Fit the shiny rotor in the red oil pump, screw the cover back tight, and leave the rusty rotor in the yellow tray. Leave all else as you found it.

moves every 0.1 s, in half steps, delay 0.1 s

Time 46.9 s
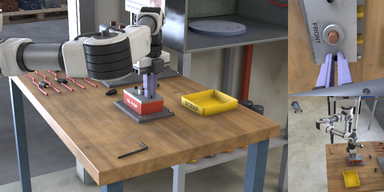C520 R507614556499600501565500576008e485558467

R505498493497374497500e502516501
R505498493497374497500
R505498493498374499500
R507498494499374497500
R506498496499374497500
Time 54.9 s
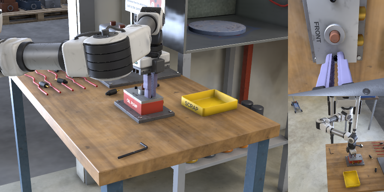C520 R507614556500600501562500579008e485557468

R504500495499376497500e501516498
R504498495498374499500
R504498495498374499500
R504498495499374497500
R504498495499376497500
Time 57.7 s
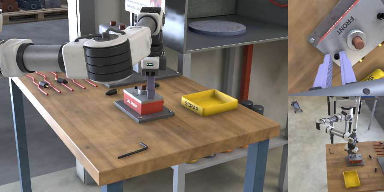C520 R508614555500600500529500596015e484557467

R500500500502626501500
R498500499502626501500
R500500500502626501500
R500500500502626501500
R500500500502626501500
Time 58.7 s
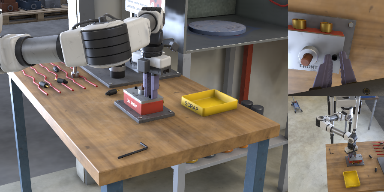C520 R508614555500600500549500413015e483549468

R500500500500626500500
R500500500500626500500
R500500500500626500500
R500502500502626501500e495480502
R499500502502626501500
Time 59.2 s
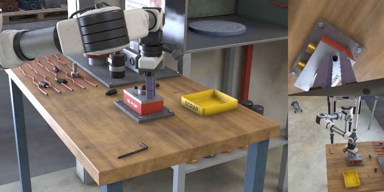C520 R508614555500600500454500411015e482543469

R500500500502626501500
R500500500500626500500
R500500500500616500500
R497500501500576500500e498486506
hold
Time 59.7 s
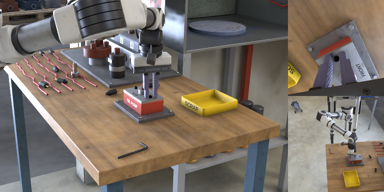C520 R508614555501600500401501489015e480536470

R500500500
R502500501500500500500
hold
R500500500
R501500498500500500485
R500500500500498500500
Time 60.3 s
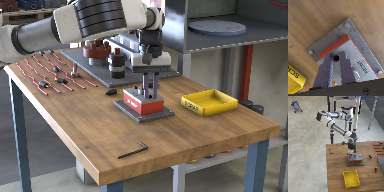C520 R508614555500600500400500492015e481537470

R500500500500494500500
R500500500500488500500
R500500500500476500500
R500500500500450500500
R500500500500424500500
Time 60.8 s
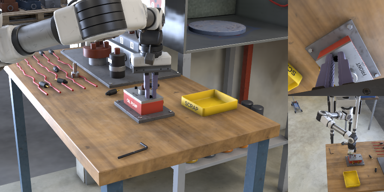C520 R508614555500600500404500473009e481538470

R500500500500400500500
R500500500500384500500
R498500499500376500500
R498500499498376499500
R498500499498374499500
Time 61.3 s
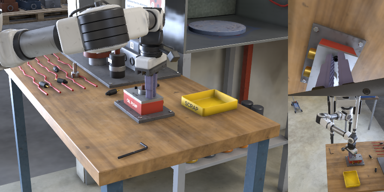C520 R508614555500600500470500405009e482544469

R499500497498374499500e505530493
R497500497498374499500
R497500497498374499500
R498500495497374501500
R498498495497374501500
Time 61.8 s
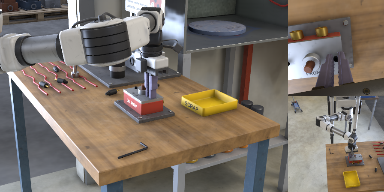C520 R508614556500600501573500431009e484551468

R499498493498374499500
R501498494496376498500
R501498494496376498500
R501498494496374498500
R501498494498374499500
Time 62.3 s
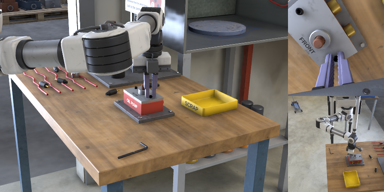C520 R508614556500600501594500534009e484555467

R503498493496374498500
R503498493496376498500
R502498494499376497500
R502498494499374497500e501518498
R502498494499374497500
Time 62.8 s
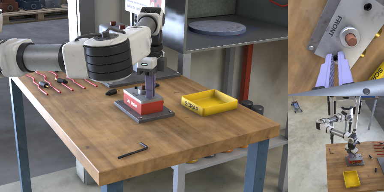C520 R508614556500600501500499600009e485559467

R504498495496374498500
R504498495496376498500
R503498497499376497500
R502498496499382497500
R502498496499422497500
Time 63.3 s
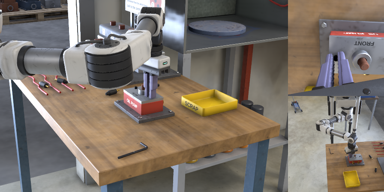C520 R508614555500600501413499549009e485562467

hold
R502498496498496499500
hold
R500500500500500500500
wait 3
R501500498500504500510
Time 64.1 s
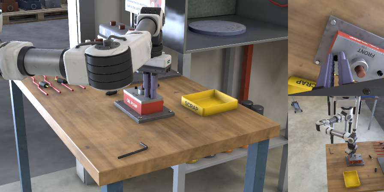C520 R508614555500600501410499543009e485562467

R502498496498506499506
R502498496498514499500
R501498498500524500500
R500500500500550500500
R500502500500576500500
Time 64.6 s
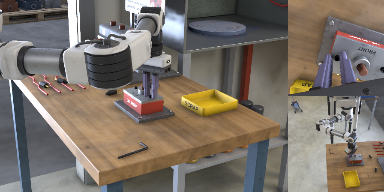C520 R508614555500600500420500560015e485561467

R500502500499600502500
R500500500501616503500
R500500500502624501500
R500500500500626500500
R500500500500626500500
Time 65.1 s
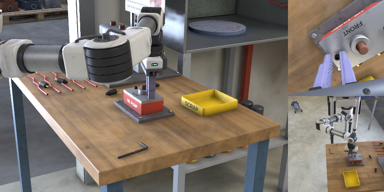C520 R508614555500600500518500598015e485558467

R500500500502626501500e498492499
R500500500502624501500
R500500500502624501500
R500500500500626500500
R500500500500626500500
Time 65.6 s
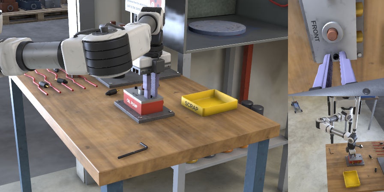C520 R508614555500600500596500528015e484554467

R499500502500626500500
R499500502502626501500
R500500500502626501500e498490499
R500500500502626501500
R500500500500626500500
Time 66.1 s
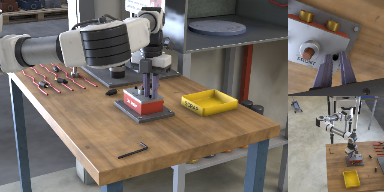C520 R508614555500600500575500434015e483550468

R500500500500626500500
R500500500500626500500
R500500500502626501500
R500500500502626501500
R498502499502626501500
